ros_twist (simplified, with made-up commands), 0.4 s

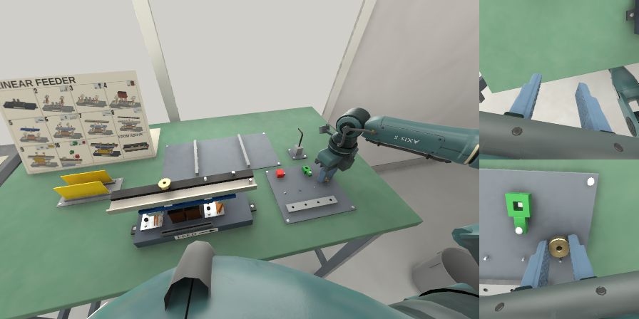R 432 -366 21, -1 0 -100, 28 -96 0, 25. L 329 413 233, 1 0 -100, -43 -90 -1, 45. Base. Head -11 45. Camera 109 -16 487, 69 -14 -71, -19 -98 0

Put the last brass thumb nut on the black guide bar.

right_twist: {linear: {x: 0.000, y: 0.022, z: 0.097}, angular: {x: 0.00, y: 0.00, z: 0.15}}
right_gripper: {position: 0.015}
left_twist: {linear: {x: 0.000, y: 0.000, z: 0.000}, angular: {x: 0.00, y: 0.00, z: 0.00}}
left_gripper: {position: 0.045}
cmd_vel: {linear: {x: 0.000, y: 0.000}, angular: {z: 0.000}}
head: {pan: 0.00, tilt: 0.00}
